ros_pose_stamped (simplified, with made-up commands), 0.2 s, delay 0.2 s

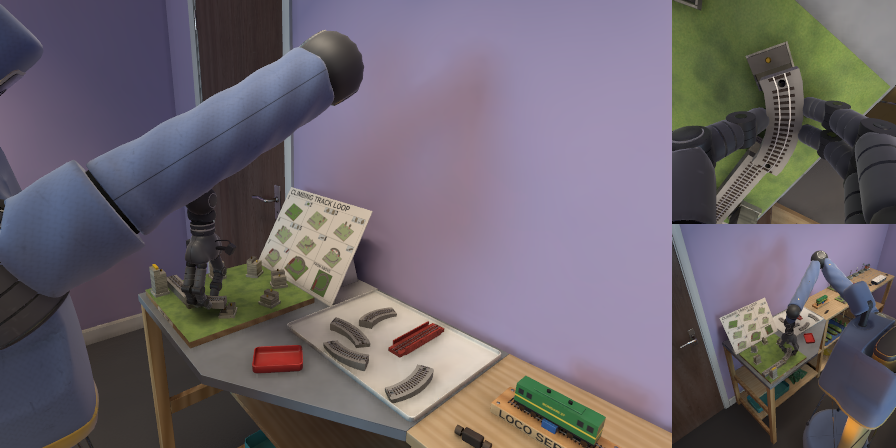R 478 112 69, 0 -1 -100, -85 -53 0, 29, tips 0 -26 176, 15 25 178, -15 25 178. Camera 98 -824 566, 63 72 -29, 76 -66 2
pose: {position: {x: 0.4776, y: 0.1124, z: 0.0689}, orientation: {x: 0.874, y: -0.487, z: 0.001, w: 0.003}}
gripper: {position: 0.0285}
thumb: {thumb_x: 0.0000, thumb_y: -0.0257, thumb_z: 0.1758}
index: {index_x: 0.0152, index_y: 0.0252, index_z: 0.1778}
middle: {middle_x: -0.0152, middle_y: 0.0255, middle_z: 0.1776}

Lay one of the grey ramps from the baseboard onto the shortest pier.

pose: {position: {x: 0.4814, y: 0.1155, z: 0.0678}, orientation: {x: 0.876, y: -0.483, z: -0.005, w: 0.005}}
gripper: {position: 0.0139}
thumb: {thumb_x: 0.0000, thumb_y: 0.0050, thumb_z: 0.1616}
index: {index_x: 0.0152, index_y: 0.0005, index_z: 0.1681}
middle: {middle_x: -0.0152, middle_y: 0.0010, middle_z: 0.1681}
